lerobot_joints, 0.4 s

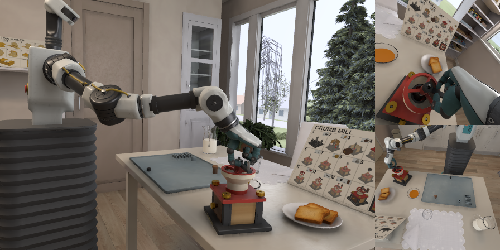R joints 31 64 56 61 -63 -5, 442 -732 929, 3 6 -100, 90 -43 0, 4, tips 16 31 108, 19 55 108, 6 45 63, -10 43 56, -22 42 51. Torso joints 327. Base. Camera -92 -1284 1143, 52 85 -12, 86 -52 3
{"j1.pos": 30.8, "j2.pos": 63.8, "j3.pos": 55.6, "j4.pos": 60.6, "j5.pos": -62.7, "j6.pos": -5.3, "grip.pos": 4, "thumb_x.pos": 16.4, "thumb_y.pos": 30.8, "thumb_z.pos": 107.6, "index_x.pos": 19.0, "index_y.pos": 55.2, "index_z.pos": 108.1, "middle_x.pos": 6.5, "middle_y.pos": 44.8, "middle_z.pos": 62.7, "ring_x.pos": -10.1, "ring_y.pos": 43.2, "ring_z.pos": 55.8, "little_x.pos": -22.0, "little_y.pos": 41.9, "little_z.pos": 51.1, "t1.pos": 327.1, "forward.pos": 0.0, "left.pos": 0.0, "turn_left.pos": 0.0}

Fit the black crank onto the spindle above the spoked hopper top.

{"j1.pos": 30.8, "j2.pos": 63.9, "j3.pos": 55.7, "j4.pos": 60.6, "j5.pos": -62.7, "j6.pos": -5.2, "grip.pos": 6, "thumb_x.pos": 16.4, "thumb_y.pos": 28.8, "thumb_z.pos": 107.7, "index_x.pos": 18.9, "index_y.pos": 57.2, "index_z.pos": 108.1, "middle_x.pos": 6.5, "middle_y.pos": 44.8, "middle_z.pos": 62.7, "ring_x.pos": -10.2, "ring_y.pos": 43.5, "ring_z.pos": 55.5, "little_x.pos": -21.5, "little_y.pos": 41.5, "little_z.pos": 51.4, "t1.pos": 327.1, "forward.pos": 0.1, "left.pos": 0.1, "turn_left.pos": 0.0}
